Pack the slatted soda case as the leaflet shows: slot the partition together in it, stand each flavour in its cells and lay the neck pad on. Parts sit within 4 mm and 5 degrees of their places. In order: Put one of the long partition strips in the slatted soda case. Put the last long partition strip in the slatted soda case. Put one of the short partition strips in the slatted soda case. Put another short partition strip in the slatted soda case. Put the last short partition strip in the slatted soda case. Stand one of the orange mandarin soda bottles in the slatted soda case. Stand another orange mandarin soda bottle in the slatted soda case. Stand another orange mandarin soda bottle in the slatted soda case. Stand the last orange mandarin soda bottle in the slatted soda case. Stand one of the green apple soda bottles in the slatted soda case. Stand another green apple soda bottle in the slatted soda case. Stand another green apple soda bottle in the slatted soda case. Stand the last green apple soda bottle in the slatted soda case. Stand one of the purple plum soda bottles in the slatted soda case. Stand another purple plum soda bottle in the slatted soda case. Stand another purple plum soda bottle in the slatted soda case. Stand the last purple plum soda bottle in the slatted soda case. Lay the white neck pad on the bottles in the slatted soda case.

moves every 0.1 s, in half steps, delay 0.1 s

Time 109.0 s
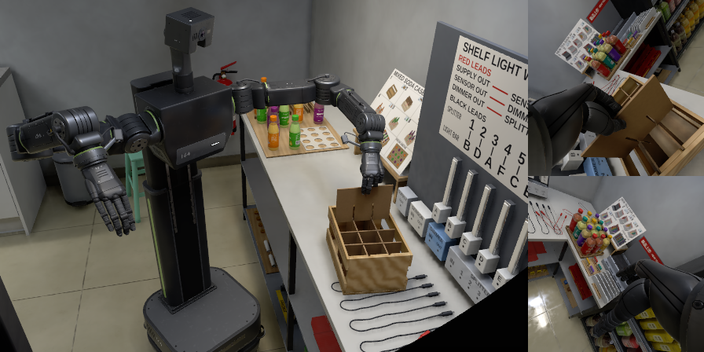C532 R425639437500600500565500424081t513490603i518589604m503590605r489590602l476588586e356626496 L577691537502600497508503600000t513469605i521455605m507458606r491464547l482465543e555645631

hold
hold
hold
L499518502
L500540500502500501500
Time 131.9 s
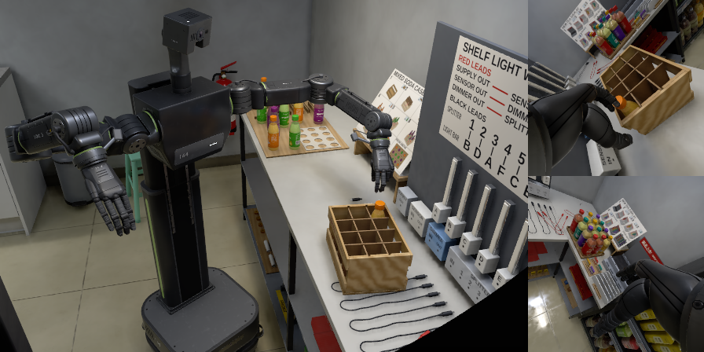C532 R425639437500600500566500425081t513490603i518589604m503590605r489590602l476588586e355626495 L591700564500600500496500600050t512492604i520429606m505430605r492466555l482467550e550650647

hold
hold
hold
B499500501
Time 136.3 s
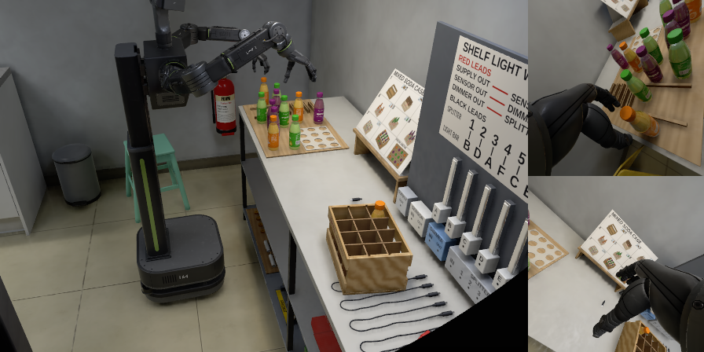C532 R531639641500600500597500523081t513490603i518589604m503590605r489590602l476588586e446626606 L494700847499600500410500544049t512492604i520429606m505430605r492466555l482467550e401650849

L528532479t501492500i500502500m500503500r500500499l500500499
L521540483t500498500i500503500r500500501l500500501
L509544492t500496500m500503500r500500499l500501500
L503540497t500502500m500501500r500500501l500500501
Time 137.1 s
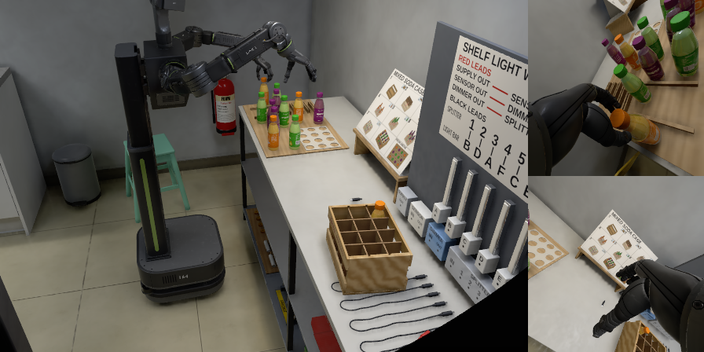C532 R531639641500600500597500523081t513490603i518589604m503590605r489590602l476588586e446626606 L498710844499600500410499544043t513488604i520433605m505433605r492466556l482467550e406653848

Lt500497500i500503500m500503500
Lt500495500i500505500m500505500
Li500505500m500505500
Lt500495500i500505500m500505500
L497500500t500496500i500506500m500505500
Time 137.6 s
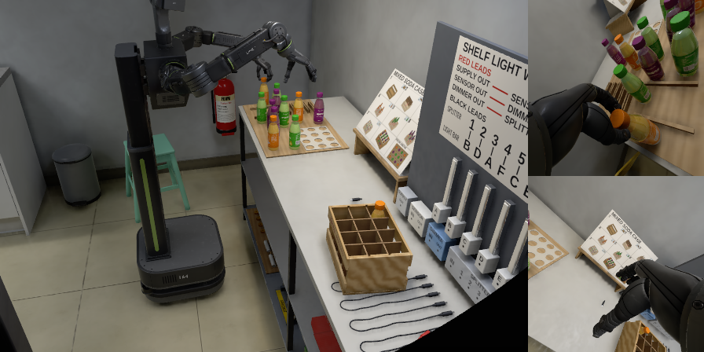C532 R531639641500600500597500523081t513490603i518589604m503590605r489590602l476588586e446626606 L498710844499600500410500544033t513484605i520438606m505438605r492466556l482467550e406653848

Lt500496500i500506500m500505500
Lt500496500i500506500m500505500
Lt500496500i500501500m500505500
Lt500501500m500505500
Lt500495499i500504499m500501499r500500499
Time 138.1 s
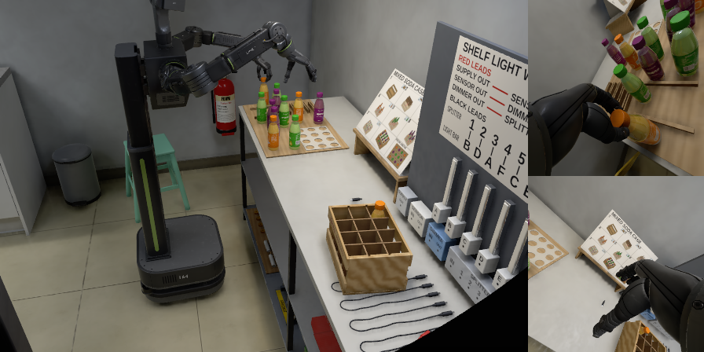C532 R531639641500600500597500523081t513490603i518589604m503590605r489590602l476588586e446626606 L498710844499600500410500544026t513481605i520442606m505444606r492466556l482467550e406653848

Lt500490497i500507498m500503498r500500498l500500498
Lt501488497r500500497
Lm500504499l501500498
Lt501490498i499506499r500500498l501500498
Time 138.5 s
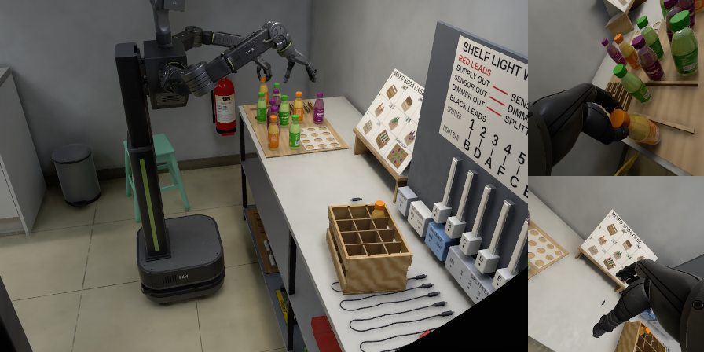C532 R531639641500600500597500523081t513490603i518589604m503590605r489590602l476588586e446626606 L498710844499600500410500544024t513480604i521443606m505444605r492466553l483467548e406653848

Lr500500498
Lt501490498m500505498r500500498l500500498
Li499507498r500500498l500500498
Lt502489498r500500498
L497494500r500500498l500500498
L497474500t502488497r500500498
L498448499r500499498l500499498
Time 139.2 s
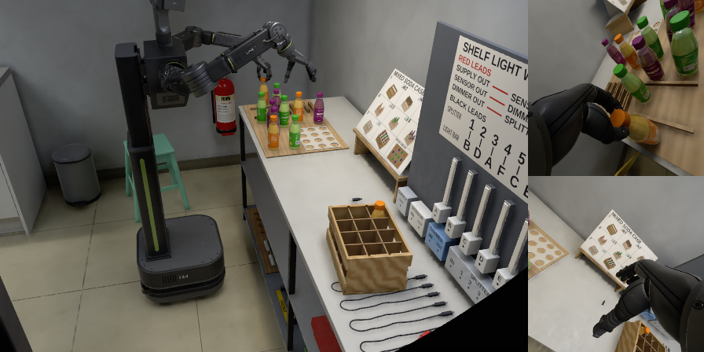C532 R531639641500600500597500523081t513490603i518589604m503590605r489590602l476588586e446626606 L498710844499600500410499544024t513480604i521444605m506444605r492467549l482467545e406653848

L498412499t501487497i498508498
L497382497t501486497m499505498
L496364499r500499499l500499499e498458499
L498358496e505456497
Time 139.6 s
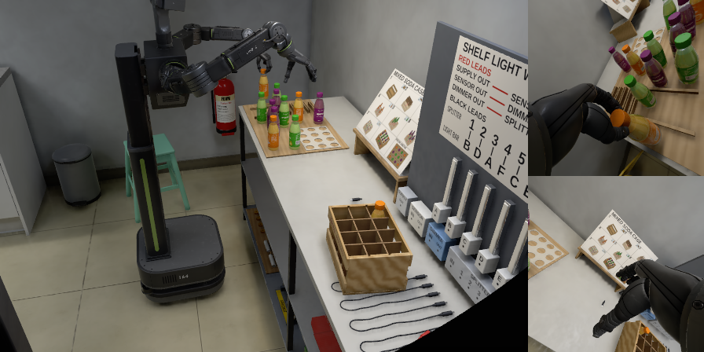C532 R531639641500600500597500523081t513490603i518589604m503590605r489590602l476588586e446626606 L498692844500600500410500543023t513480604i520443606m505444605r492466548l482466543e404648848

L504362488500498500500e513452493
L514374476
L531398455500494500500r499499499
L548426434500490500500
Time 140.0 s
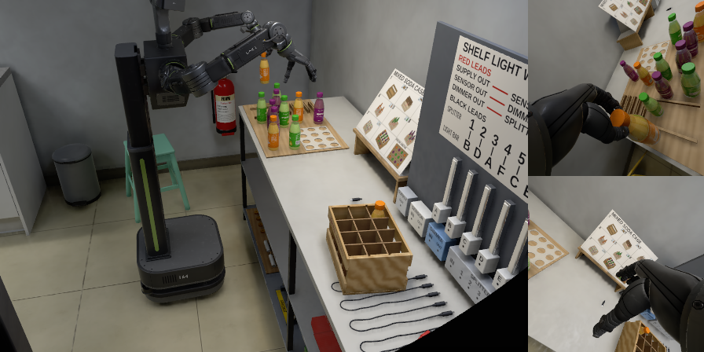C532 R531639641500600500597500523081t513490603i518589604m503590605r489590602l476588586e446626606 L501671841500600500409500542023t513480604i520443606m505444605r492465547l482465543e408641847

L564458410500486500500
L574478398500484497500
L576492392500484497500e576476463
L573496397500486497500
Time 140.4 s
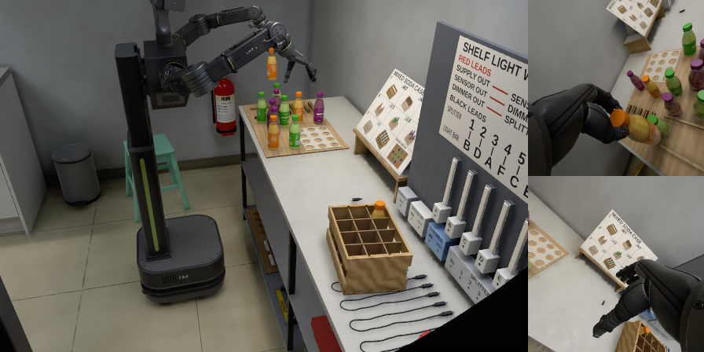C532 R531639641500600500597500523081t513490603i518589604m503590605r489590602l476588586e446626606 L513666825500600500406500534023t513480604i520443606m505444605r491464547l482465543e419637842

L560498415500488497500
L543496437500490497500
L524498463
hold
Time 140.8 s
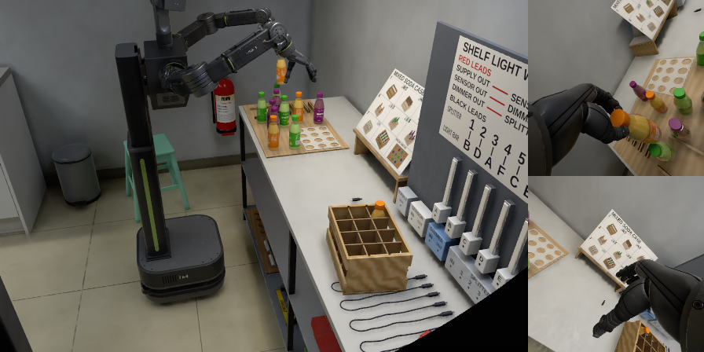C532 R531639641500600500597500523081t513490603i518589604m503590605r489590602l476588586e446626606 L522666812500600500404500528023t513480604i520443606m505444605r491464547l482465543e428634837

hold
hold
hold
hold
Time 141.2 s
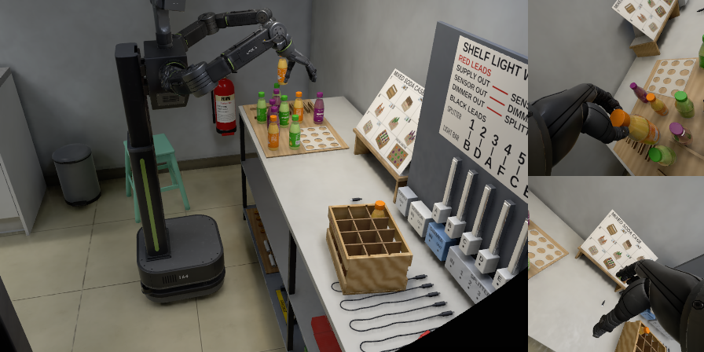C532 R531639641500600500597500523081t513490603i518589604m503590605r489590602l476588586e446626606 L522666812501600500404501528023t513480605i520443606m505444605r491464547l482465543e428634837

hold
hold
L496498502
hold
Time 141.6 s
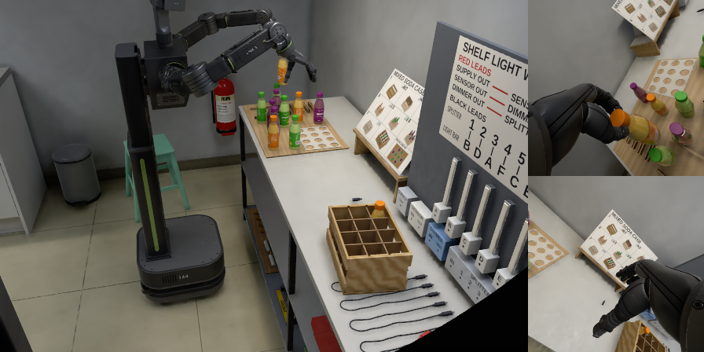C532 R531639641500600500597500523081t513490603i518589604m503590605r489590602l476588586e446626606 L522666812501600500404501528023t513480604i520443606m505444605r491464547l482465543e428634837

hold
hold
hold
B502498496
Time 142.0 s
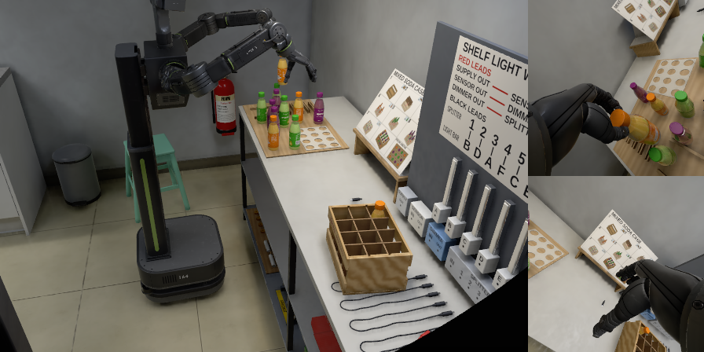C532 R531639641500600500597500523081t513490603i518589604m503590605r489590602l476588586e446626606 L522666812501600500404501528023t513480605i520443606m505444605r491464547l482465543e428634837

B504493488
B508488478
L501496493 B511483469
Lt500486497 B514478460
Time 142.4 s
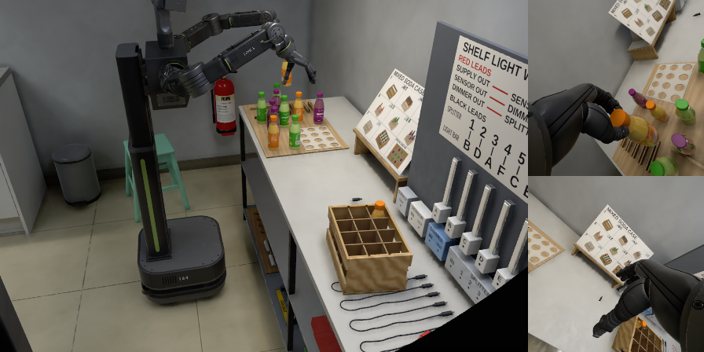C532 R530638630500600500598500518081t513490603i518589604m503590605r489590602l476588586e444626600 L531666801501600500406501533023t513480604i520443606m505444605r491464547l482465543e439634830

B516473452
B519468444
B521464437
B523461431
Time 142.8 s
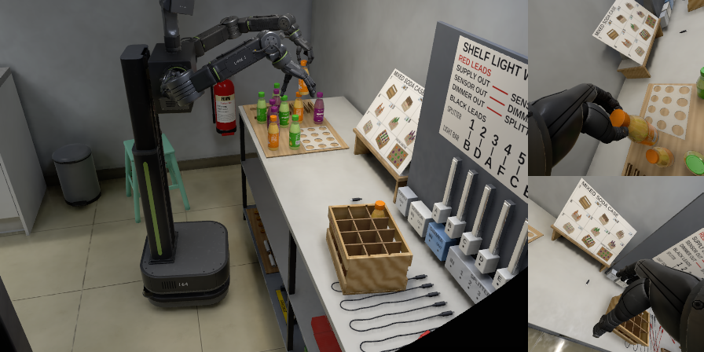C532 R524638597500600500600500502081t513490603i518589604m503590605r489590602l476588586e434626580 L552666766501600499412501548023t512480605i520443606m505444605r491464547l482465543e466634809

B524459427
B526456422
B527454419
B527452416
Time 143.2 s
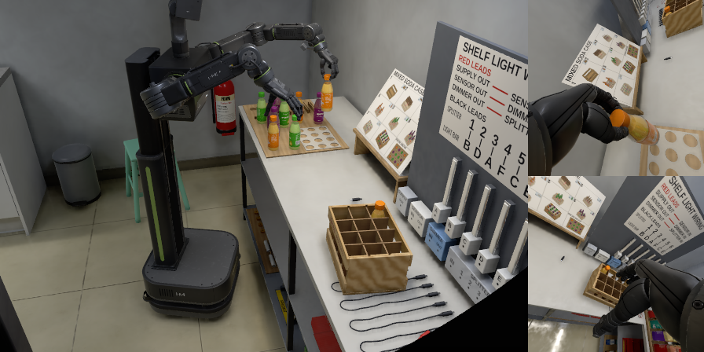C532 R508639552500600500598500480081t513490603i518589604m503590605r489590602l476588586e416626557 L573666711501600499425501566023t512480605i520443606m505444605r491464547l482465543e498634773

B527451415
B527451415
B527452416
B527453418
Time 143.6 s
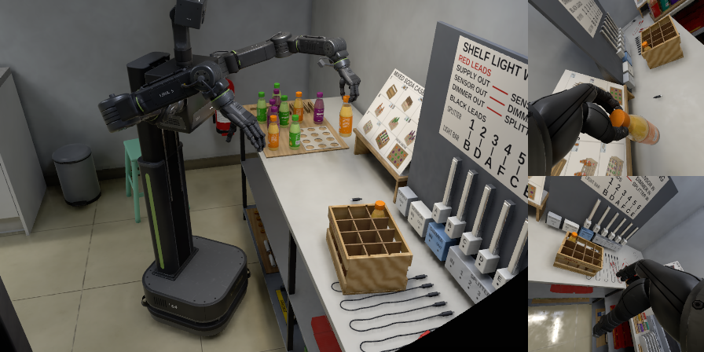C532 R478639509500600500590500456081t513490603i518589604m503590605r489590602l476588586e391626536 L580666646500600500443501582023t512480605i520443606m505444605r491464547l482465543e523634726

B526455421
B524458425
B523461429
B522464435
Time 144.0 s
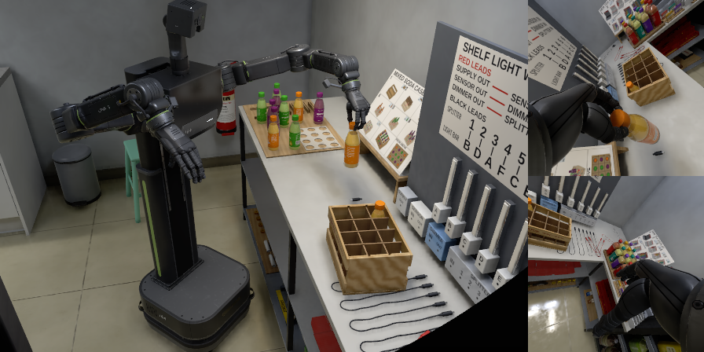C532 R444639477500600500578500438081t513490603i518589604m503590605r489590602l476588586e364626523 L573666589500600500463501593023t512480605i520443606m505444605r491464547l482465543e535634679

B520467442
B517471450
B514476458
Lt502486497i499509498 B512481466
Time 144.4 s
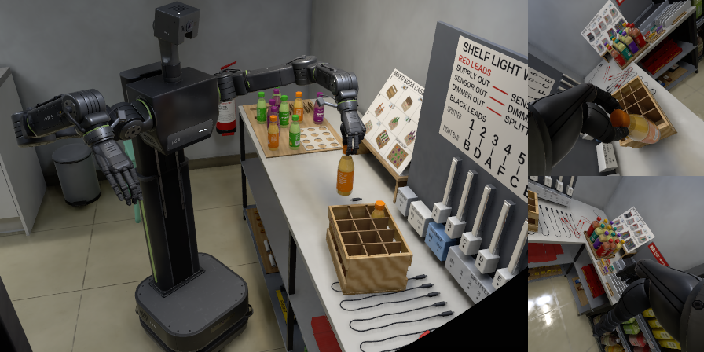C532 R416639460500600500568500427081t513490603i518589604m503590605r489590602l476588586e345626518 L561666551500600500477500597023t512480605i520443606m505444605r491464547l482465543e537634646

B509486475
B505492484
B502497493
hold
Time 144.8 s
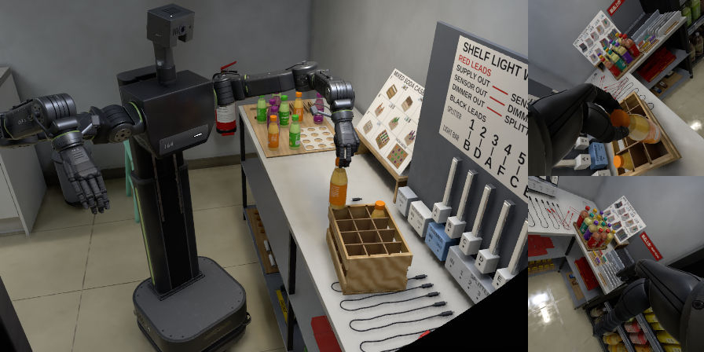C532 R406639455500600500564500423081t513490603i518589604m503590605r489590602l476588586e338626517 L556666538500600499483501598023t512480605i520443606m505444605r491464547l482465543e537634635

hold
hold
hold
hold
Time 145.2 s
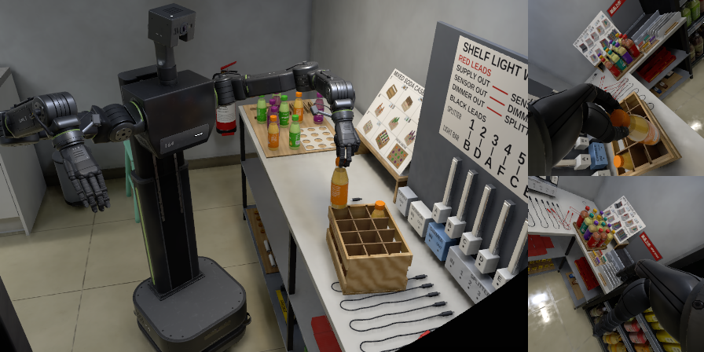C532 R407639456500600500564500423081t513490603i518589604m503590605r489590602l476588586e338626517 L556666539500600499483501598023t512480605i520443606m505444605r491464547l482465543e537634635

hold
hold
hold
L510502510
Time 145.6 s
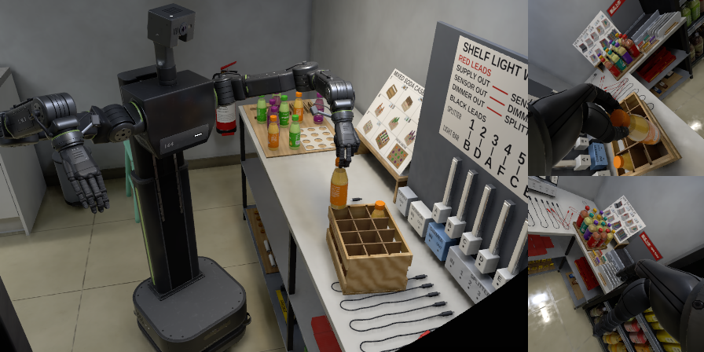C532 R406639456500600500564500423081t513490603i518589604m503590605r489590602l476588586e338626517 L556666539500600499483501598023t512480605i520443606m505444605r491464547l482465543e537634635

L519508518502500501500
L530518524504500501500
L531524525504500501500
L522528520
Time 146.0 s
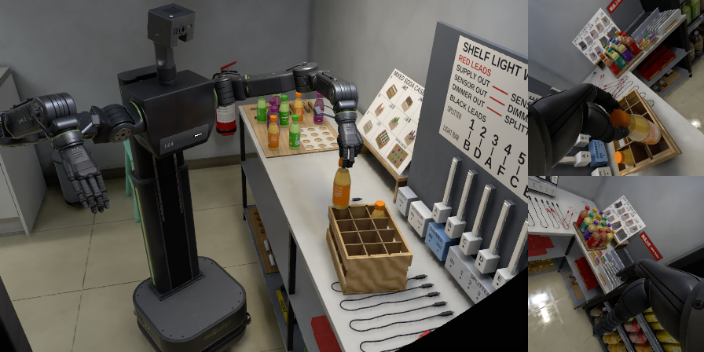C532 R406639456500600500564500423081t513490603i518589604m503590605r489590602l476588586e338626517 L560669542500600501483499598023t512480605i520443606m505444605r491464547l482465543e537636636

L513528513
L504530508
L499530504
L497536503
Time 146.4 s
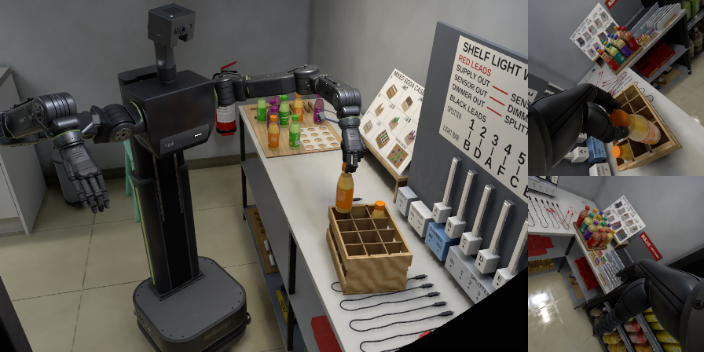C532 R406639456500600500564500423081t513490603i518589604m503590605r489590602l476588586e338626517 L562674543500600501483499598023t512480605i520443606m505444605r491464547l482465543e538639637

L499540502
L499536502
L500528503t502486496m500504499
L497516503
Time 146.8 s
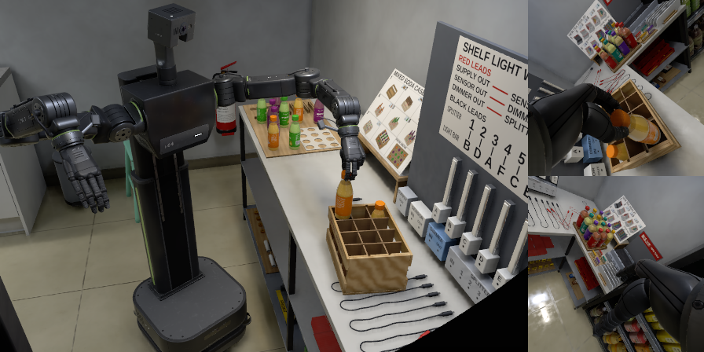C532 R407639456500600500564500423081t513490603i518589604m503590605r489590602l476588586e338626517 L562681543500600502483498598023t512480605i520443606m505444605r491464547l482465543e538641637

hold
hold
hold
hold
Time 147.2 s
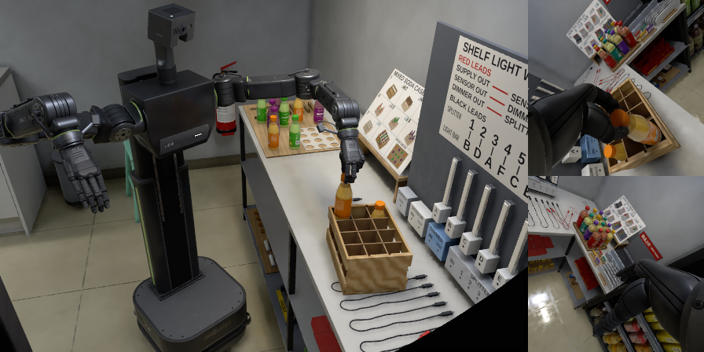C532 R406639456500600500564500423081t513490603i518589604m503590605r489590602l476588586e338626517 L562682543500600501483499598023t513479605i520443606m505443605r491464547l482465543e538642638

L499524502e500504497
L499554502e501514496
L499584502
L499598502
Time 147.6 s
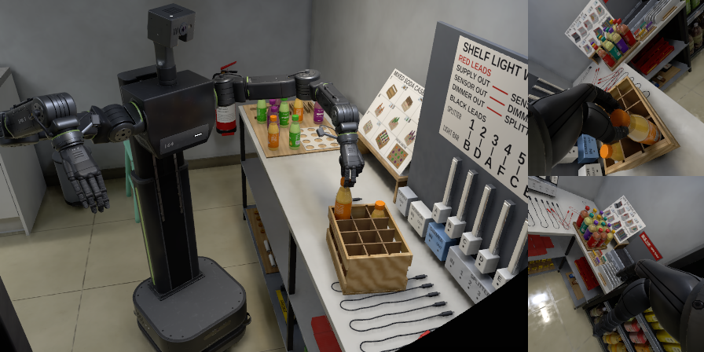C532 R406639456500600500564500423081t513490603i518589604m503590605r489590602l476588586e338626517 L562690543500600502483498598023t513479604i520443606m505443605r491464547l482465543e538644637

L499600502500500500500
L496594502
L496578502
L497558503
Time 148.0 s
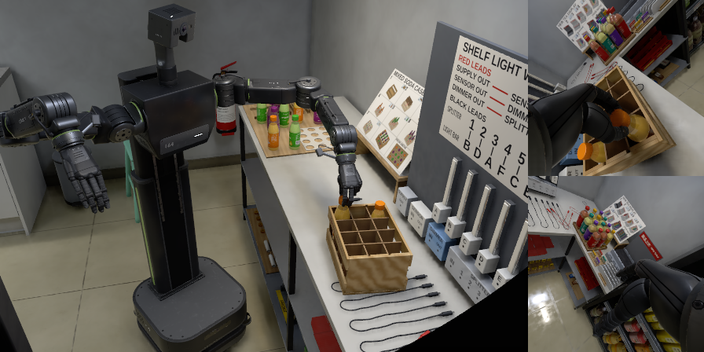C532 R407639456500600500564500423081t513490603i518589604m503590605r489590602l476588586e338626517 L562707543499600502483498598023t513479604i520443606m505443605r491464547l482465543e539651636

L499532502
hold
hold
L500504503
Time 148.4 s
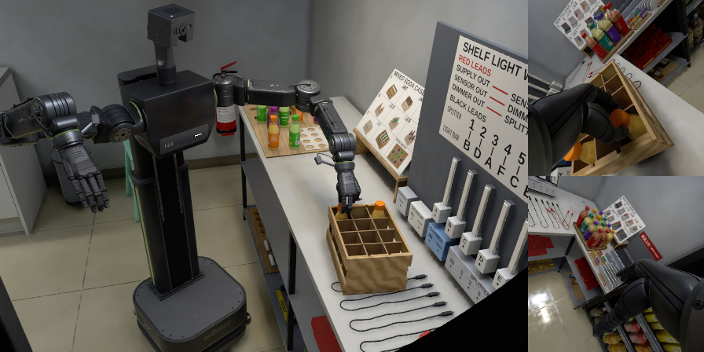C532 R406639456500600500564500423081t513490603i518589604m503590605r489590602l476588586e338626517 L561710543500600501483499598023t513480604i520443606m505444605r491464547l482465543e539653636

hold
L500506503t502490498i499507498m500504499
L499504504t501496500i500502500m500501500
Lt500501500i500499500m500499500
L500500503i500498500m500498500
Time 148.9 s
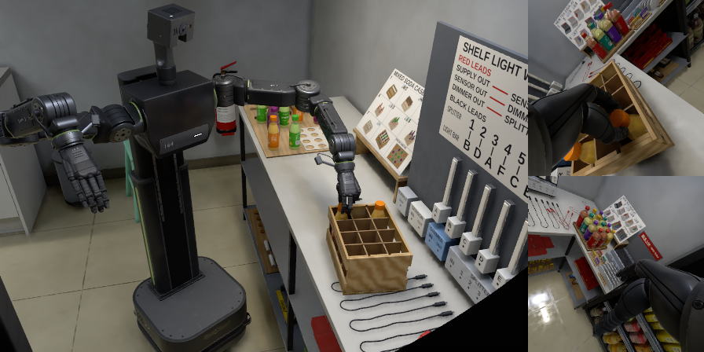C532 R406639456500600500564500423081t513490603i518589604m503590605r489590602l476588586e338626517 L562710543500600501483499598025t513481605i520443606m505444605r491464547l482465543e539653636

L500496503t500501500i500497500m500497500
L496474505500498500500t500502500i500497500m500497500e502484501
L494454511500494500500t500505500i500493500m500494500r500501501l500500501e500472510
L487442523498484499500t500511499i500489499m500489500r500502503
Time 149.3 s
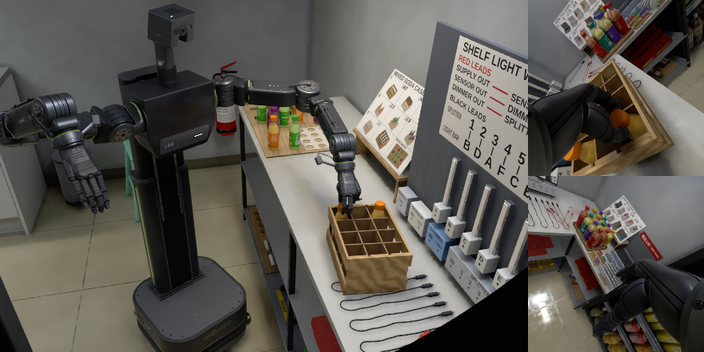C532 R407639456500600500564500423081t513490603i518589604m503590605r489590602l476588586e338626517 L562709543499600502482498598030t512483605i520440606m505441605r491464547l482465543e539651637

L481446533498476499500t500510500m500489500r500501505l501502504
L478462536497474500500t500506500i500494500l500501503
L482478532497476500500r500500502l501501505
L489492520r500499503l500501503
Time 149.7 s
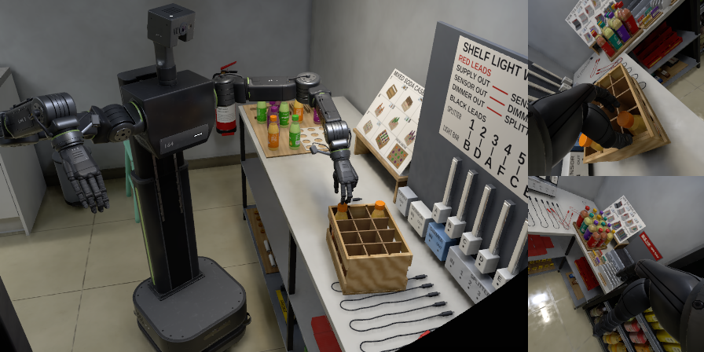C532 R406639456500600500564500423081t513490603i518589604m503590605r489590602l476588586e338626517 L559701548500600500469500595050t512493605i520430605m505430605r491466551l482466546e539646644

Ll501501503
Lr500500502
Lr500500501
L497498503l500500501
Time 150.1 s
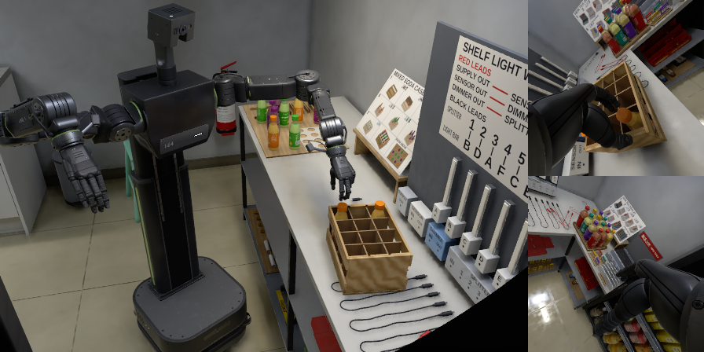C532 R406639456500600500564500423081t513490603i518589604m503590605r489590602l476588586e338626517 L558700550500600500465500594051t512493605i520429606m505429605r491465554l482467549e539646645

Lr500501501
hold
hold
B499502504
B498505512
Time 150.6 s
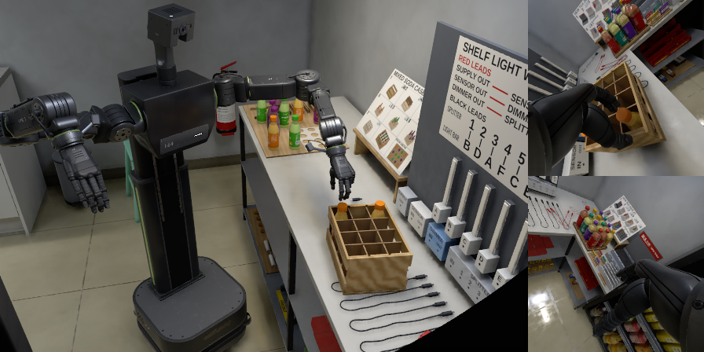C532 R406639456500600500564500423081t513490603i518589604m503590605r489590602l476588586e339626517 L558700550500600500465500594051t512492605i520429606m505429605r491466555l482467550e539646646

B496509522
B494513531
B492517540
B490520548
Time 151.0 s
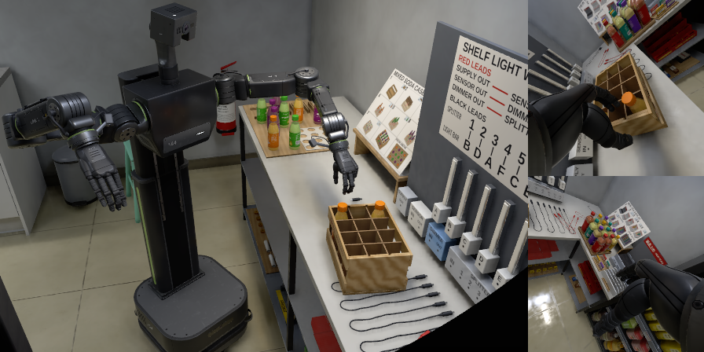C532 R420639460500600500569500428081t513490603i518589604m503590605r489590602l476588586e350626516 L564700564500600500459500591051t512492605i520429606m505429605r491466555l482467550e539646662

B488523556
B486525562
B485527568
B484530574
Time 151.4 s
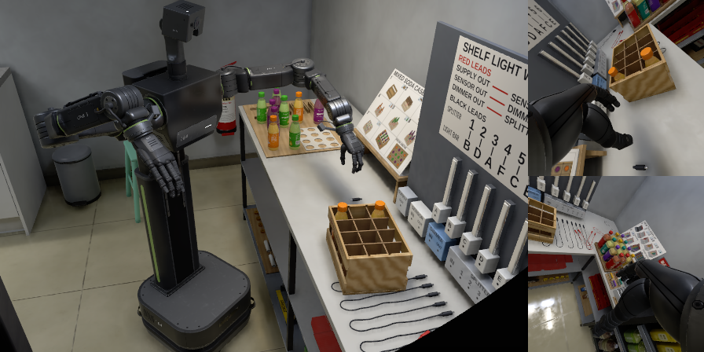C532 R451639474500600500580500440081t513490603i518589604m503590605r489590602l476588586e374626518 L576700601500600500444500583051t512492605i520429606m505429605r491466555l482467550e534646695

B483532578
B482533581
B482533584
B482534585
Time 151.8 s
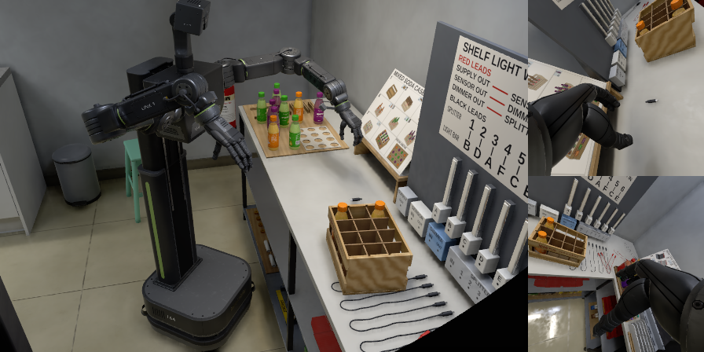C532 R489639502500600500592500460081t513490603i518589604m503590605r489590602l476588586e404626527 L582700654500600500427500568051t512492605i520429606m505429605r491466555l482467550e518646737

B481534585
B481534584
B482533583
B483532579
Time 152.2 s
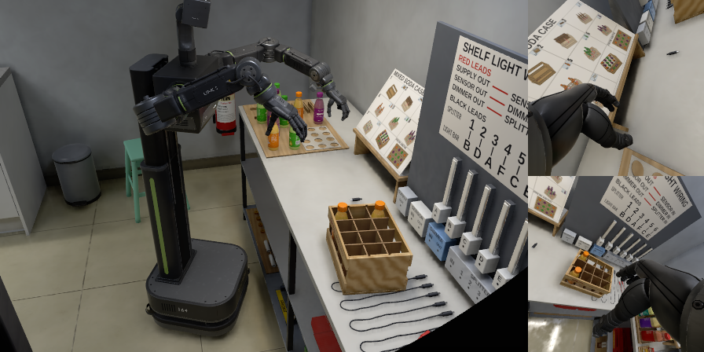C532 R521639541500600500599500484081t513490603i518589604m503590605r489590602l476588586e433626544 L574700711500600500412500548051t512492605i520429606m505429605r491466555l482467550e493646775

B484531575
B485529571
B486526565
B487523558
